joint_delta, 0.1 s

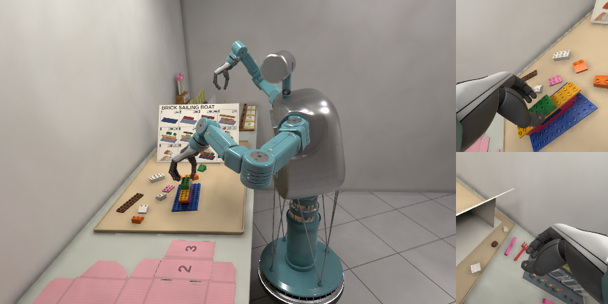R joints 131 70 -66 114 91 -110 49, 426 -349 324, 0 0 -100, 99 -14 -1, 16, tips 15 31 124, 21 63 125, 4 62 125. L joints 94 67 -72 124 61 -83 62, 516 288 103, 0 0 -100, -99 -11 0, 36, tips 15 -21 124, 21 -72 125, 4 -73 125. Torso joints 217. Base. Camera 241 1240 617, 10 -91 -40, -100 -8 -5

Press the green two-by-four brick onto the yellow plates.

R500500500500500500500501t500500500i500501500m500501500 L500499501498501500499478t500487500i500511500m500512500 B500500500
